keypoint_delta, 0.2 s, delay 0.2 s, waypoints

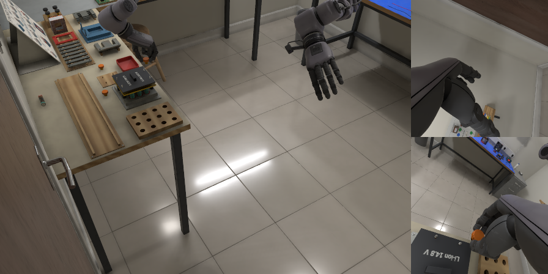R -260 805 1322, 0 100 -1, 96 0 27, 18, tips 15 30 124, 22 62 125, 5 63 125, -12 42 56, -28 40 52. L 333 660 887, 39 78 -49, 32 39 86, 96, tips 15 12 123, 26 -105 124, 5 -106 125, -16 -106 122, -40 -102 103. Base. Camera 1778, -1 69 73, 100 2 0

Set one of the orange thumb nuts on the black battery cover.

R503549501514501503484500502t502517495i499491497m500492497r500500500l500500500 L501500500499499500499501500 B500500500
